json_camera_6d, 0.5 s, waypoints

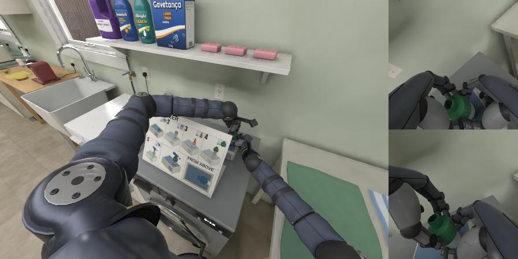R 204 52 749, -56 -13 82, 78 -42 47, 33, tips 15 20 124, 24 68 125, 6 69 125, -10 43 56, -22 42 51. L 199 22 726, -1 75 67, -57 54 -62, 40, tips 15 -19 124, 24 -74 125, 6 -74 125, -10 -40 59, -21 -40 54. Base. Head 42 42. Camera 646, 0 -74 -67
{"right": {"position": [0.204, 0.052, 0.749], "rotation": [-0.282, -0.898, -0.338, 0.778, -0.420, 0.467], "gripper": 0.033, "thumb": [0.015, 0.020, 0.124], "index": [0.024, 0.068, 0.125], "middle": [0.006, 0.069, 0.125], "ring": [-0.010, 0.043, 0.056], "little": [-0.022, 0.042, 0.051]}, "left": {"position": [0.199, 0.022, 0.726], "rotation": [0.822, 0.386, -0.418, -0.569, 0.543, -0.617], "gripper": 0.040, "thumb": [0.015, -0.019, 0.124], "index": [0.024, -0.074, 0.125], "middle": [0.006, -0.074, 0.125], "ring": [-0.010, -0.040, 0.059], "little": [-0.021, -0.040, 0.054]}, "base": [0.000, 0.000, 0.000], "head": [0.731, 0.732]}

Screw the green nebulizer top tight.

{"right": {"position": [0.204, 0.055, 0.751], "rotation": [-0.283, -0.899, -0.335, 0.778, -0.420, 0.468], "gripper": 0.018, "thumb": [0.016, 0.048, 0.116], "index": [0.022, 0.052, 0.120], "middle": [0.005, 0.055, 0.121], "ring": [-0.011, 0.043, 0.056], "little": [-0.021, 0.041, 0.052]}, "left": {"position": [0.200, 0.022, 0.727], "rotation": [0.349, 0.624, -0.699, -0.937, 0.230, -0.262], "gripper": 0.026, "thumb": [0.017, -0.045, 0.118], "index": [0.023, -0.061, 0.122], "middle": [0.006, -0.061, 0.122], "ring": [-0.010, -0.042, 0.056], "little": [-0.021, -0.041, 0.052]}, "base": [0.000, 0.000, 0.001], "head": [0.731, 0.732]}
